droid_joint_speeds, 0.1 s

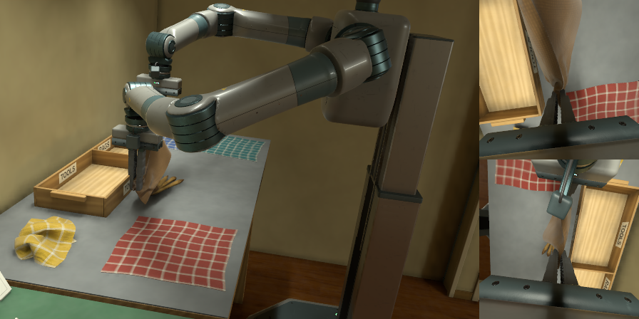R joints 94 11 -104 86 94 -77 -15, 623 20 198, 0 0 -100, 100 -1 0, 7. L joints 65 35 -78 94 69 -89 -34, 623 199 83, 0 0 -100, -100 1 0, 8. Torso joints 800. Base. Camera 233 1319 604, 9 -94 -34, -99 -13 10

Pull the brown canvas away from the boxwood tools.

[0.00, 0.00, 0.00, 0.00, 0.00, 0.00, 0.00, 0.97, 0.00, 0.00, 0.00, 0.00, 0.00, 0.00, 0.00, 0.96, 0.000, 0.000, 0.000, 0.00]
